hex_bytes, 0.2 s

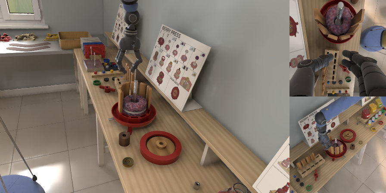R -53 432 1024, -2 100 -1, -94 -2 -34, 24, tips 0 -24 176, 15 23 178, -15 23 178. Base. Camera 1452, 4 50 86, 100 -8 0

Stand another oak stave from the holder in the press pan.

5EB6DD82B80C802837D75800800800800800800800800800800800800
